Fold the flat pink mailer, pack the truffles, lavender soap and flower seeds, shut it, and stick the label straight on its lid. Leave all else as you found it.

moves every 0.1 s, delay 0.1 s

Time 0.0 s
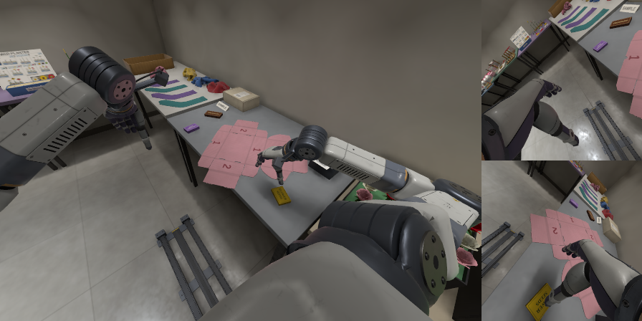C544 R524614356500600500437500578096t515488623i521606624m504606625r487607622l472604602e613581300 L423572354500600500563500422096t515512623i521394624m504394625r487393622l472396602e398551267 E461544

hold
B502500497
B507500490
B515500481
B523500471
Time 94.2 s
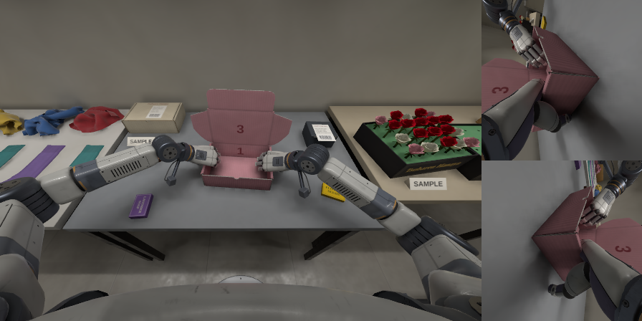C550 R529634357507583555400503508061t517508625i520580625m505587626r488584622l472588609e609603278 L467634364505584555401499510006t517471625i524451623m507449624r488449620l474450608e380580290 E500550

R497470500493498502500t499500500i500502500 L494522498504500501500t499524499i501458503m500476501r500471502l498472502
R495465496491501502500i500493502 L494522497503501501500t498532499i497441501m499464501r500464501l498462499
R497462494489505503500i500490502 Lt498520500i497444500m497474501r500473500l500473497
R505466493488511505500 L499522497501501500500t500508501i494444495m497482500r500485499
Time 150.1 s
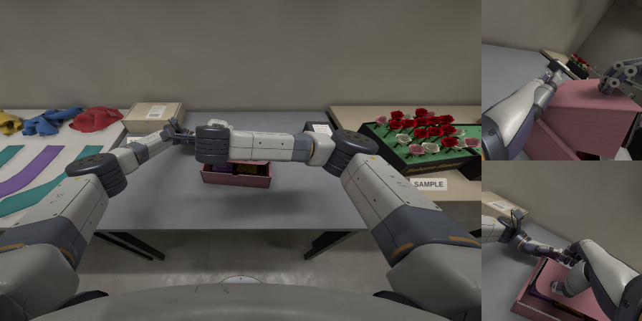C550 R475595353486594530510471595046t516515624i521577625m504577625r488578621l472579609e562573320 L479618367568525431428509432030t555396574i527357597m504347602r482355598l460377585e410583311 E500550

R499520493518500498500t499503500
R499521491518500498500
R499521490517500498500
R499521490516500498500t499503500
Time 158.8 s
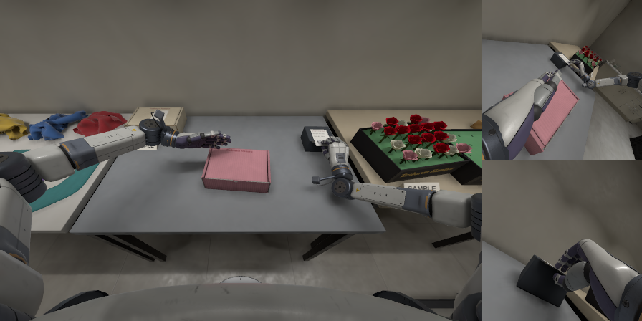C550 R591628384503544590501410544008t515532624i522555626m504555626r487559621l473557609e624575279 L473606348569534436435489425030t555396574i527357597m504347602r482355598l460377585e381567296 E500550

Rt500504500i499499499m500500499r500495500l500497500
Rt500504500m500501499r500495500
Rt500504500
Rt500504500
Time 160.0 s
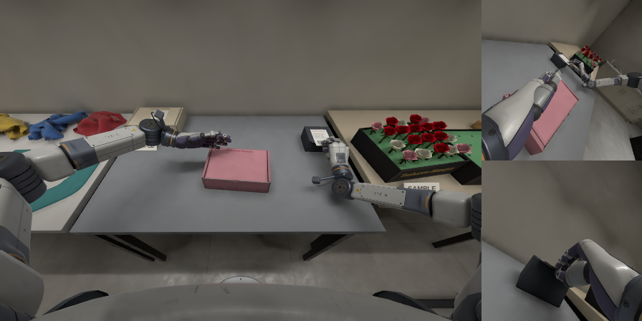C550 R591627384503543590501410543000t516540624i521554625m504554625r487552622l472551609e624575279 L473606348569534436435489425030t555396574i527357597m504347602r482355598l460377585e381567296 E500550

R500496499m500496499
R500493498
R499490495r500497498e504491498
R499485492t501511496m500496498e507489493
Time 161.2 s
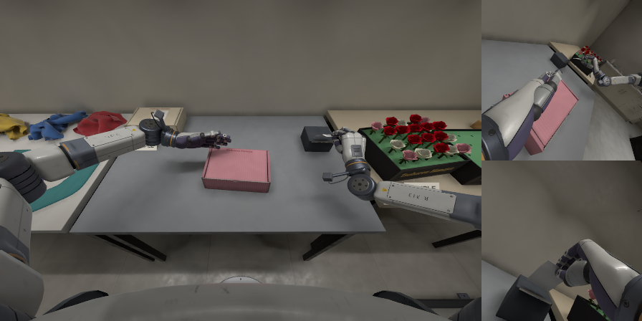C550 R589606372503544590501410544000t516542624i521553625m504553625r487550621l472551609e633563266 L473606348569534436435489425030t555396574i527357597m504347602r482355598l460377585e381567296 E500550

R456494487501499496500e494504515
R449499488501499496500e489509525
R447500489501499496500e486513528
R445501489501498496500e482516531
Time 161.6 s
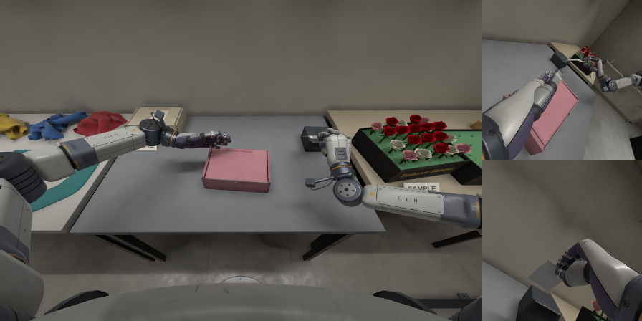C550 R569601365505542590495410543000t516542624i521553625m504553625r487549620l472551609e632565270 L473606348569534436435489425030t555396574i527357597m504347602r482355598l460377585e381567296 E500550

R446501489501498496500e479516532
R447501489501499496500e475518533
R446501488501499496500e471520533
R445502488501498496500e467521533
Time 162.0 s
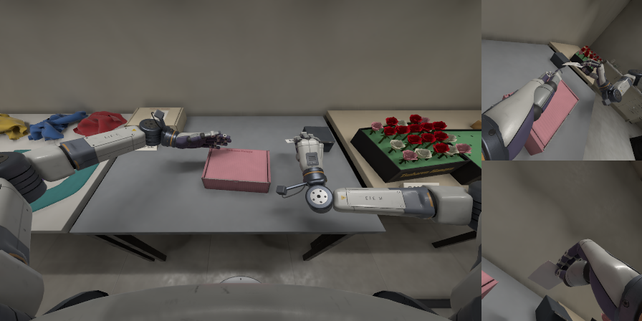C550 R546602360505541591489410541000t516542624i521553625m504553625r487549620l472551609e622572283 L473606348569534436435489425030t555396574i527357597m504347602r482355598l460377585e381567296 E500550

R445502489501498495500e463521532
R446502489501499495500e460521530
R447502488501499496500e457520527
R447502488501499496500e455520524
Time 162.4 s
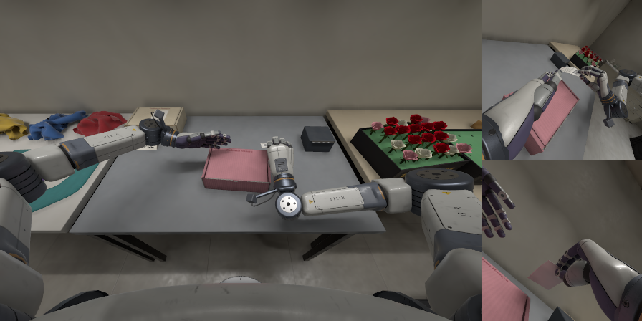C550 R525602356506539592482410540000t516542624i521553625m504553625r487549620l472551609e607581297 L473606348569534436435489425030t555396574i527357597m504347602r482355598l460377585e381567296 E500550

R446502489501499496500e452519521
R450504490501499496500e454517516
R456506490500498497500e459513512
R469511492498499498500
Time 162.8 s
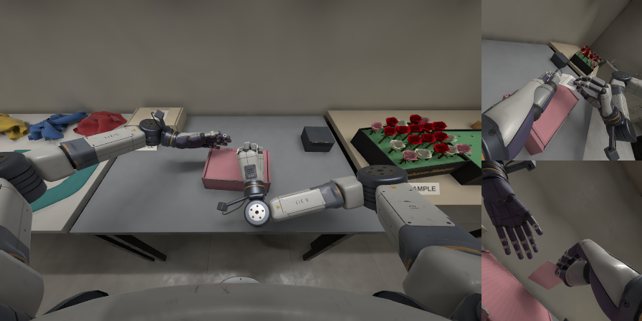C550 R501604351507538592476411538000t516542624i521553625m504553625r487549620l472551609e587589306 L473606348569534436435489425030t555396574i527357597m504347602r482355598l460377585e381567296 E500550

R482516495497499499500
R492519496496499500500
R498519497495500500500
R500516497494500500500
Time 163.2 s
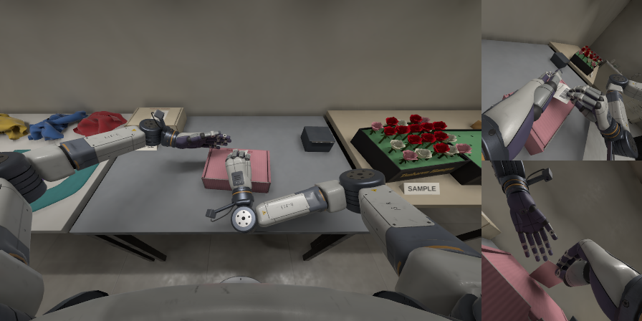C550 R494611348507542590474413542000t516542624i521553625m504553625r487549620l472551609e578594307 L473606348569534436435489425030t555396574i527357597m504347602r482355598l460377585e381567296 E500550

R500514497494500501500
R500512497495500501500e501502499
R500511498495500500500
R500508498496500500500
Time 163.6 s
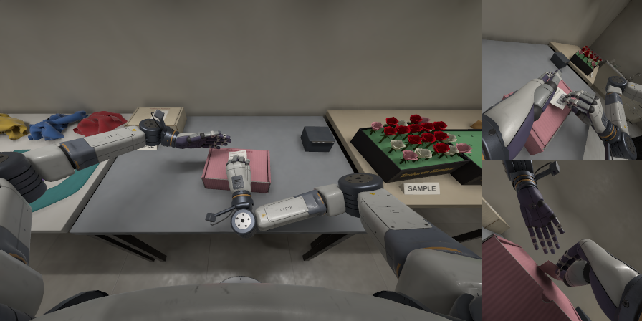C550 R493617347507549587475417549000t516542624i521553625m504553625r487549620l472551609e577597305 L473606348569534436435489425030t555396574i527357597m504347602r482355598l460377585e381567296 E500550

R500506498497500500500
R500503499
hold
hold
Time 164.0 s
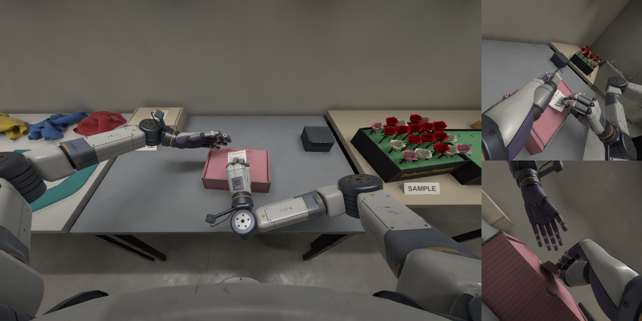C550 R493619346507552585475418552000t516542624i521553625m504553625r487549620l472551609e577597305 L473606348569534436435489425030t555396574i527357597m504347602r482355598l460377585e381567296 E500550

R500500500500501502500
R500500500499503504500t501509497m500495498
R500500500499505506500
R500500500499505506500
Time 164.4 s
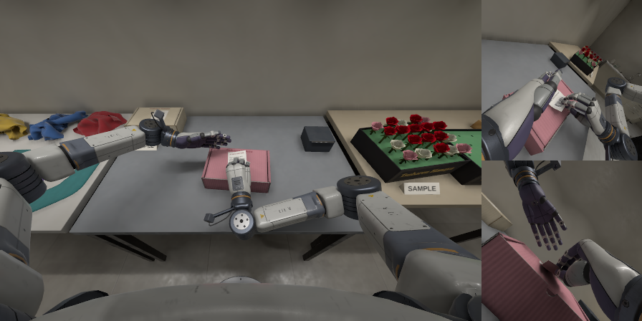C550 R493619346507553584480418554000t516542624i521553625m504553625r487549620l472551609e577598304 L473606348569534436435489425030t555396574i527357597m504347602r482355598l460377585e381567296 E500550

R500500500499505506500
R500499500499505506500e494511493
R499499500500505506500
R500500500500504505500e495512491
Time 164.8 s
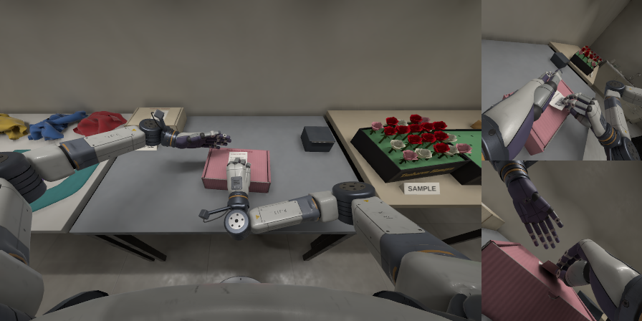C550 R494619346508555583490417556000t516542624i521553625m504552625r487549620l472551609e574602302 L473606348569534436435489425030t555396574i527357597m504347602r482355598l460377585e381567296 E500550

R500500500
R500500500500501501500
R500500500
hold
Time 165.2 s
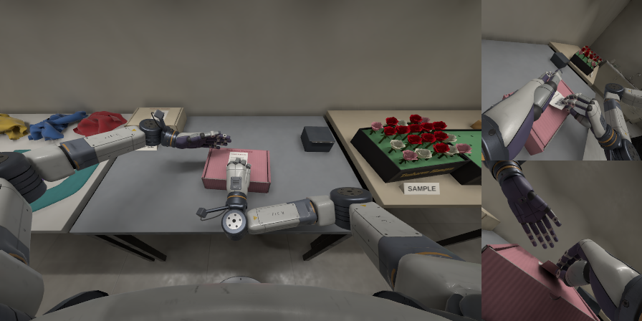C550 R493619346509555583496417556000t516542624i521553625m504552625r487549620l472551609e573606300 L473606348569534436435489425030t555396574i527357597m504347602r482355598l460377585e381567296 E500550

L502500500
L512502498
L524505496
L533508495500499500500e512500512
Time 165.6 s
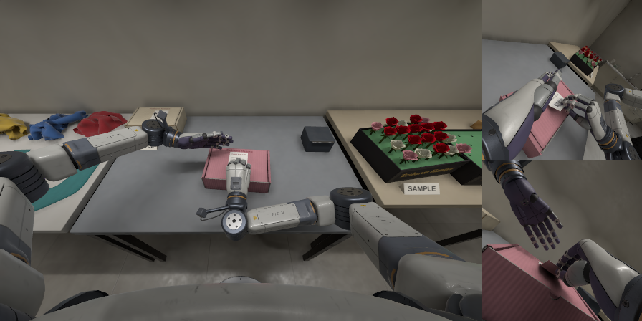C550 R494619346509555583496417556000t515542624i521553625m504552625r487549620l472551609e573606300 L475606348569534436435489424030t555396574i527357597m504347602r482355598l460377585e382567296 E500550

L535509495e514496514
L527511496e513497512
L517512497e510502508
L508511499e506504504
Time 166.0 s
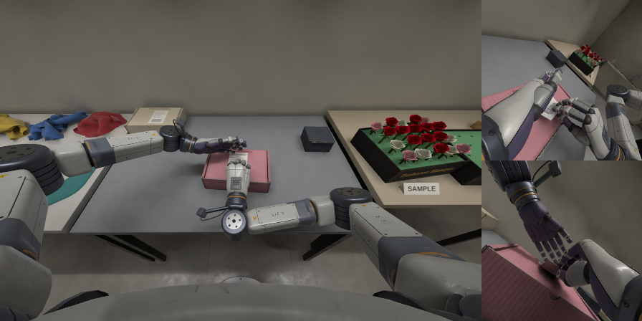C550 R493620346509555583496417556000t516542624i521553625m504552625r487549620l472551609e573606300 L489611346569534436436489424030t555396574i527357597m504347602r482355598l460377585e387567302 E500550

L504511500e504505502
L502509500e502505500
L500507499e501504500
Le500501500
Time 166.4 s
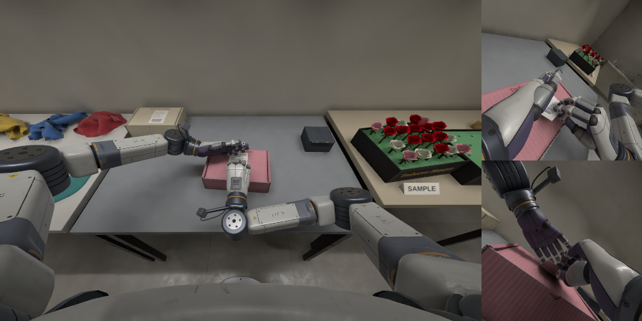C550 R494620346509555583496417556000t516542624i521553625m504552625r487549620l472551609e573606300 L491615346570534437436490424030t555396574i527357597m504347602r482355598l463377585e389569303 E500550

L500504500
Ll496500500
Ll495500500
R500500500499500500500t501508497i500494498m500497498 L500502500498500500500
